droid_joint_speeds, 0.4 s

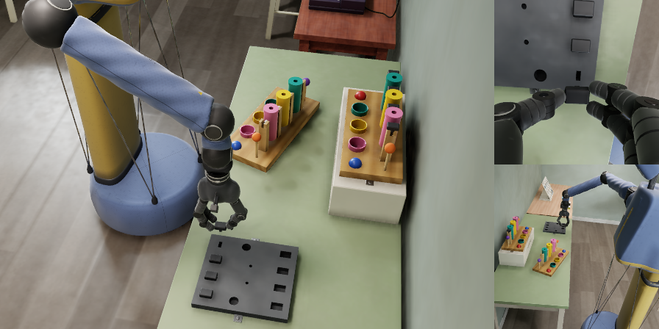R joints 93 73 -124 83 -58 4 -85, 642 -761 107, 1 0 -100, -99 -11 -1, 29, tips 0 -26 176, 15 26 178, -15 25 178. Torso joints 873. Base. Camera 998 -1731 1353, -20 68 -70, 96 28 1

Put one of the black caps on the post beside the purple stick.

[0.15, 0.02, 0.17, 0.36, -0.31, -0.12, 0.39, 0.91, 0.000, 0.000, 0.000, 0.000, 0.000, 0.000, 0.000, 0.000, 0.000, 0.001, 0.000, 0.000, 0.000]
